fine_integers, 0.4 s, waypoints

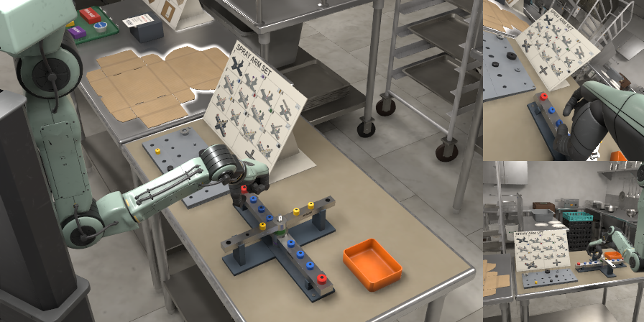R 464 -190 116, 6 -2 -100, 100 -6 6, 9, tips 22 36 128, 24 76 130, 8 53 85, -13 48 76. Base. Camera -636 -864 1265, 66 42 -62, 50 -86 -4
46368,-18987,11603,22439,21191,541,937,2202,3631,12833,2430,7606,13005,823,5349,8465,-1324,4843,7648,0,0,0

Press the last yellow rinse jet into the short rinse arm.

51423,-10002,11611,22406,21193,697,856,2201,3627,12772,2474,7575,12999,823,5272,8867,-1324,4876,7903,-6,1,3
